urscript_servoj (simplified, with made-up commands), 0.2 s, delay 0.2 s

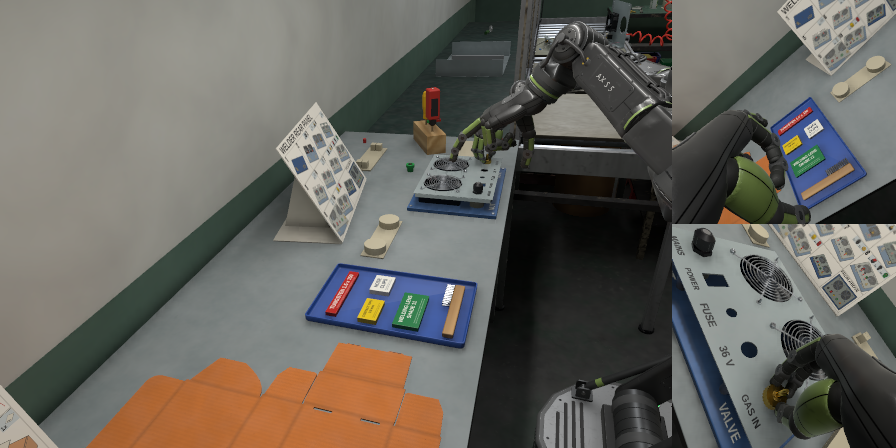R joints 80 77 -91 88 111 -45 -37, 495 -415 67, 2 2 -100, 80 59 3, 9, tips 8 37 123, 25 61 126, 5 59 124, -10 43 55, -21 41 51. L joints 127 69 -90 123 90 -90 54, 403 265 329, -1 -1 -100, -100 1 1, 61, tips 14 -6 125, 19 -31 88, 4 -132 119, -9 -33 67, -19 -34 62. Torso joints 426. Base. Camera 338 1193 690, 35 -81 -47, -93 -36 -7
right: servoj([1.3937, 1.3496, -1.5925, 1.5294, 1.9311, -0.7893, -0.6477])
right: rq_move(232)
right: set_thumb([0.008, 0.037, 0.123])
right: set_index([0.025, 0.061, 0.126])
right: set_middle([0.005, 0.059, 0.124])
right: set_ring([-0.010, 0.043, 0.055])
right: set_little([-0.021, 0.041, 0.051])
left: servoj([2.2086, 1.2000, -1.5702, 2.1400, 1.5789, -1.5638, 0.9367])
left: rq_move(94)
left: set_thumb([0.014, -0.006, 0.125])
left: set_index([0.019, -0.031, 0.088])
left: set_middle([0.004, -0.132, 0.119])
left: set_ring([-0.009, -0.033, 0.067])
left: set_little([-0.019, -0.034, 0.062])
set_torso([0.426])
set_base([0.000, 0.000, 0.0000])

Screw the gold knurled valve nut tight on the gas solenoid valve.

right: servoj([1.4001, 1.3658, -1.6072, 1.5754, 1.8475, -0.7481, -0.4946])
right: rq_move(255)
right: set_thumb([0.018, 0.056, 0.116])
right: set_index([0.022, 0.050, 0.121])
right: set_middle([0.006, 0.050, 0.120])
left: rq_move(93)
left: set_thumb([0.014, -0.005, 0.125])
left: set_ring([-0.010, -0.033, 0.067])
left: set_little([-0.018, -0.034, 0.062])
